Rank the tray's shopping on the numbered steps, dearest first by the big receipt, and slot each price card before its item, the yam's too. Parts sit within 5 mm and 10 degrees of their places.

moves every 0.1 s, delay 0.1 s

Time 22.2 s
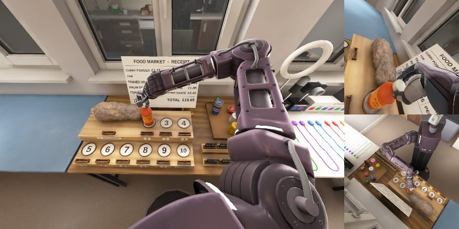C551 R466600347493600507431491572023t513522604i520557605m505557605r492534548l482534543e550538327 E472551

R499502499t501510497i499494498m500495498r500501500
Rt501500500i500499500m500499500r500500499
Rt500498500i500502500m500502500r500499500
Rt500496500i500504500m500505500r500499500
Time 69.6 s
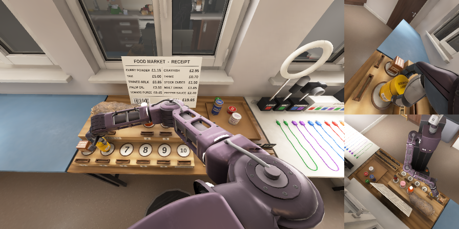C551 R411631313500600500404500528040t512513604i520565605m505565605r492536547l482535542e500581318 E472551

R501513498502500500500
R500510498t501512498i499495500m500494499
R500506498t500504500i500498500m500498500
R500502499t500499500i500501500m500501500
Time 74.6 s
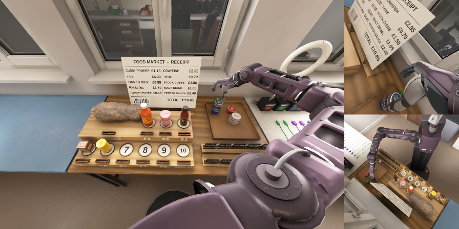C551 R566607375499600500458500591069t513498605i520580605m506580605r492533555l482532550e599552292 E472551

R524535519
R514534511
R505528504
R500518501
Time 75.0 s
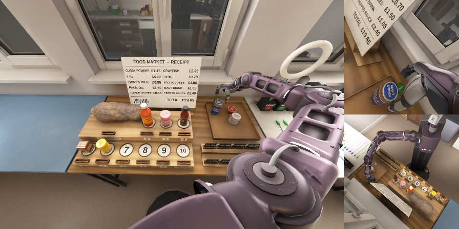C551 R575620382500600499460500591069t513498605i520580605m506580605r492533555l482532550e595556298 E472551

R499508499
hold
R499499499
hold
hold
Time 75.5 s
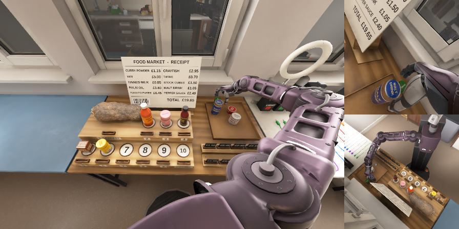C551 R575624382500600500460500591069t513498605i520580605m506580605r492533555l482532550e594558299 E472551

hold
R497499499
hold
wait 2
R498508500
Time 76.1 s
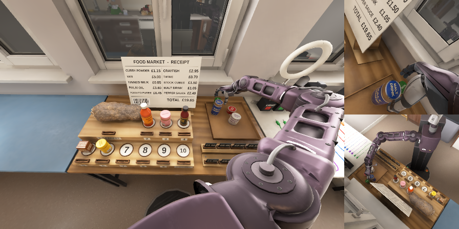C551 R575624382500600500460500591069t513498605i520580605m506580605r492533555l482532550e594558299 E472551

R497517500t500506500i500494500m500494500
R497523500t500512500i500488500m500488500
R498522500501500500500i500488500m500488500
R499519499t500511500i500490500m500490500
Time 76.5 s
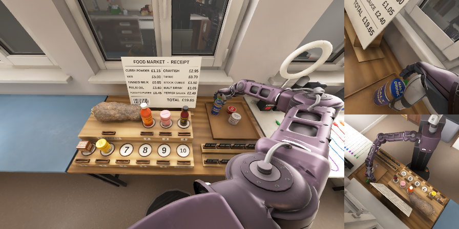C551 R574630382500600500459500591054t513506605i520572605m506572605r492533555l482532550e593560301 E472551

R499514499t500506500i500498500m500498500
R499508499t501515498i500495499m500495498r500500498l501501498
R499503499t502527495i499490499m499490497
Rt502528494i499488499m499488497r500500497
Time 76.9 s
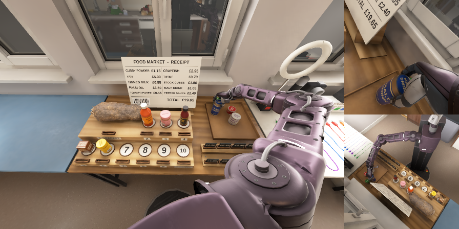C551 R574635383500600500460500591044t513511605i520567605m506568605r492533554l482533549e591562302 E472551

Rt502530492i499484497m500484496l500500498
Ri499483497m500483496r500500498
Rr500500498l500500498
Rm500485496r500500498l500501498
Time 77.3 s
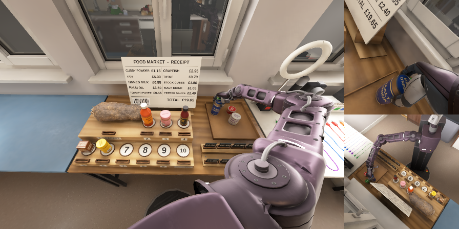C551 R574635383500600500460499591043t513511605i521566605m505567605r492533552l482533546e591562302 E472551

R499494499t502526494i498487498m500487497r500500498
R499482499t501523496i498489499m500489498r500500498l500501498
R499465500t501519497i498491499m500491499r500501498
R498450499t501516498i499492499m500492499l500501498
R498440498t501513498i499493499m500493499
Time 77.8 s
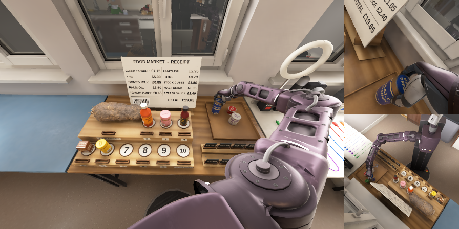C551 R574629382500600500459500591043t513511605i520566606m505567605r492534549l482534544e593560300 E472551

R499436498t501513498r499501499
R498436499t501517498i499492499m500491498
R497436499t502523496i499488498m500488497
R491439496t502527494i499486497m500486496r500501499
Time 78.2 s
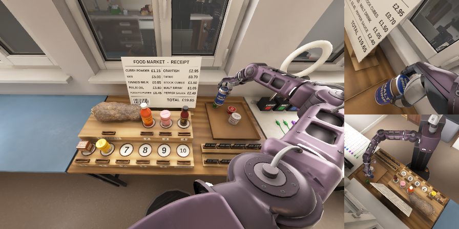C551 R574606382500600501460500591044t513510605i520566606m505567606r492535548l482535543e596554296 E472551

R481444490t502527493
R468453483500499500500t502527494r500501499
R457463478500497500500t502526494i498488498m500487497
R450474474499494500500t502524495m500488497
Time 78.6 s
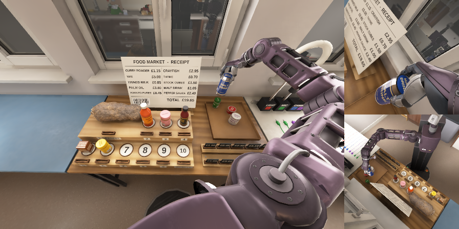C551 R568584379500600501459499591043t513511605i521566605m505567605r492536547l482535543e597551295 E472551

R446481473499491500500t501522496i498490499m500490498
R444488472500489500500t501519497i499491499m500491498
R443493472500488501500t501517497i499492499
R443496471499487501500t501516498m500492498
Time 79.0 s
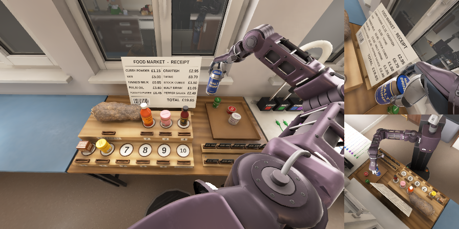C551 R548576369501600501450500587043t513511605i520566606m505567606r492536547l482535543e596551297 E472551

R443498471499487500500t501515498
R444499471500488500500t501518498i499491499m500491498e486502518
R443500471500488500500t502522496i498489498m500489497
R444500471500487501500t502525495i498488498m500488497
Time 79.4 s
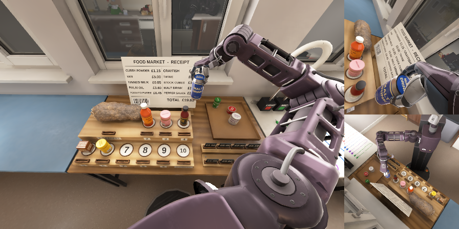C551 R526575358501600501436500577044t513510605i520566605m505567606r492536547l482535543e592552303 E472551

R444500472499487501500
R444500472499487501500
R443499471500488500500
R443500470500488500500
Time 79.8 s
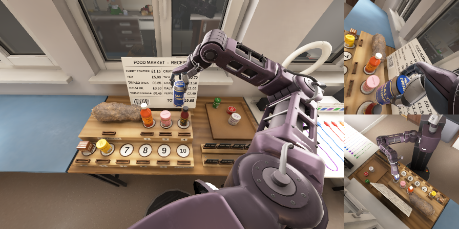C551 R504576347500600500424500565043t513511605i520566605m505567605r492536547l482535543e582555313 E472551

R444500471500488500500
R444500471500487500500t501523495i499489498m500489497
R445500471500487500500
R445502471500488500500
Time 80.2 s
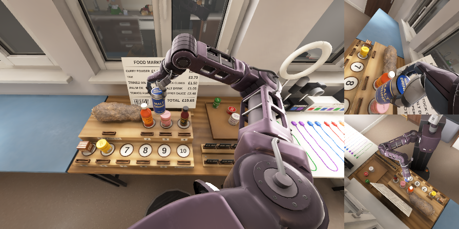C551 R482576336500600500414500551043t513511605i520566605m505567605r492536547l482535543e564557324 E472551

R445504471500488501500
R445508471500488501500t501522496
R446511471500489501500t501521496i499490498m500490497
R448518472500492500500t501520496
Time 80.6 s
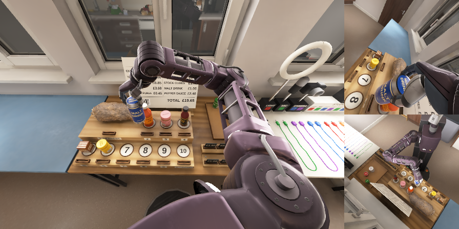C551 R461578325500600500407500536043t513511605i520566605m505567605r492536547l482535543e544559330 E472551

R450524473500495500500t501519497
R459534478500497500500m500491498
R469545483t501521496m500490498e480482500
R482554489t501522496i498490499e492473502
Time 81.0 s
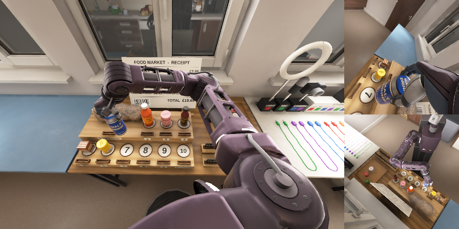C551 R441588315501600500404501528043t513510605i520566605m505567605r492536547l482535543e525564330 E472551

R494558496t501524495i498489498m500489497e499500500
R499558498e502532497
R501553499i499488498m500488497e502536495
R501543499t502524495e501527495
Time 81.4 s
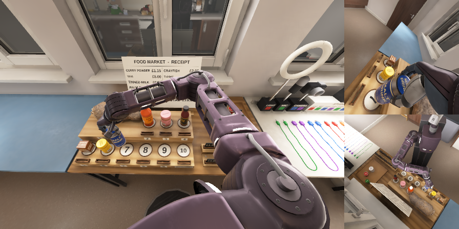C551 R436609313500600500404500528043t513511605i520566605m505567605r492536547l482535543e522563330 E472551

R500531499e501519496
R500518499e501512497
R500508498e501505499
Rt501522496i498489499m500489498
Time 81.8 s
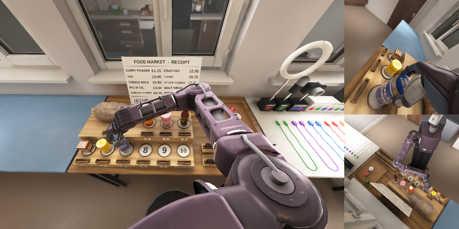C551 R437623313500600500404500528043t513511605i520566605m506567605r492536547l482535543e523572328 E472551

hold
hold
Rt501521496i499490498m500490497
Rt501520496
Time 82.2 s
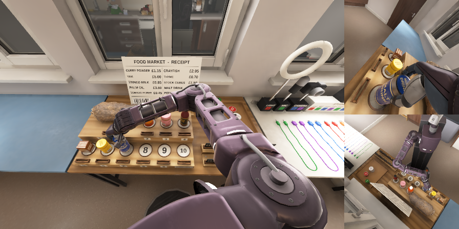C551 R437624313500600500404500528043t513511605i520566606m506567606r492536547l482535543e523572328 E472551

Rt501519497i499491498m500491497
R500499499m500491498
Rt501521497i499490499m500490498
Rt502523495i499489498m500489497
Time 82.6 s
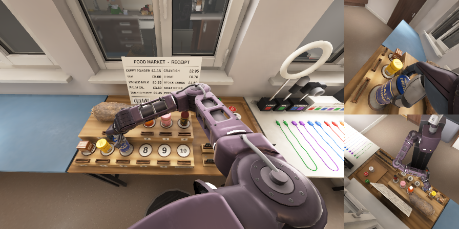C551 R437624313500600500404500528043t513511605i520566605m505567605r492536547l482535543e523572328 E472551

R500499498t502524495i499488498m500488497
hold
R500500498i498488498
R500504497501500500500
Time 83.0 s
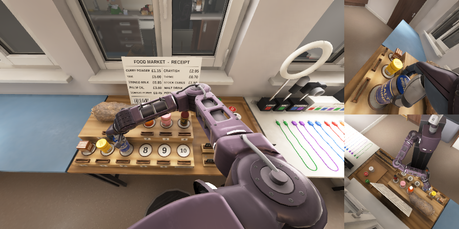C551 R437624313500600500404500528043t513511605i520566605m506567605r492536547l482535543e523572328 E472551

R500509496502500500500
R499511497502500500500t501522495i499489498m500489497
R499510498t501517497i499492499m500492498
R499506499t500506500i500497500m500497500
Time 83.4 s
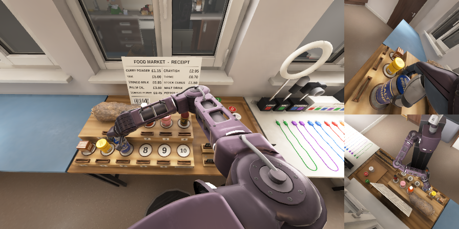C551 R437627312500600502404500528043t513511605i520566605m506567605r492536547l482535543e523574327 E472551

Rt500499500i500501500m500501500
Rt500497500i500503500m500503500
R500501499t500496500i500506500m500506500
Rt500492500i500510500m500510500r500499503l500499503
